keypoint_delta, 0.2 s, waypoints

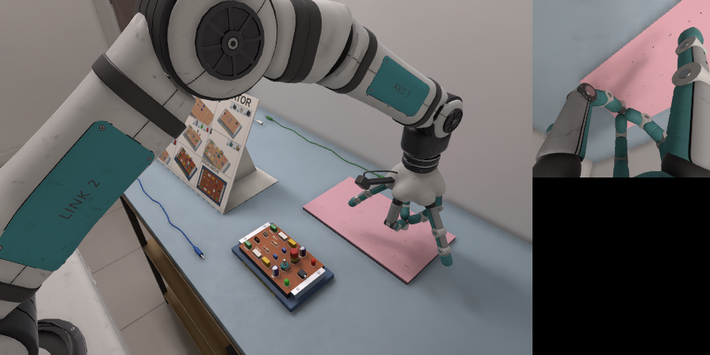R 247 522 497, 0 100 0, 78 0 62, 10, tips 0 -13 132, 106 -35 135, 8 11 133, -8 11 132, -107 -34 135. Base. Camera 1403, -4 61 79, 100 7 0

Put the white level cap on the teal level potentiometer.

R476489494502500503495500498t500501499i500500500m499499499r500499499l500500500 B500500500
